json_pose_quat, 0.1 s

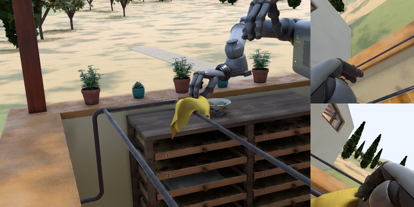R 614 348 299, 47 40 -79, 75 29 60, 0, tips 17 39 123, 24 54 123, 6 51 125, -14 43 56. L 449 582 528, 0 0 -100, -82 -57 0, 96, tips 17 13 122, 29 -106 123, 6 -107 125, -18 -107 121. Camera 702 1552 602, 5 -97 -26, -100 -4 -5
{"right": {"position": [0.614, 0.348, 0.299], "rotation": [0.096, 0.508, 0.797, 0.313], "gripper": 0.000, "thumb": [0.017, 0.039, 0.123], "index": [0.024, 0.054, 0.123], "middle": [0.006, 0.051, 0.125], "ring": [-0.014, 0.043, 0.056]}, "left": {"position": [0.449, 0.582, 0.528], "rotation": [0.001, -0.886, 0.463, 0.000], "gripper": 0.096, "thumb": [0.017, 0.013, 0.122], "index": [0.029, -0.106, 0.123], "middle": [0.006, -0.107, 0.125], "ring": [-0.018, -0.107, 0.121]}}

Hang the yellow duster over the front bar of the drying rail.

{"right": {"position": [0.598, 0.344, 0.285], "rotation": [0.099, 0.515, 0.803, 0.284], "thumb": [0.020, 0.064, 0.112], "index": [0.023, 0.046, 0.120], "middle": [0.006, 0.037, 0.118], "ring": [-0.013, 0.042, 0.057]}, "left": {"position": [0.449, 0.582, 0.527], "rotation": [0.002, -0.886, 0.463, 0.000]}}
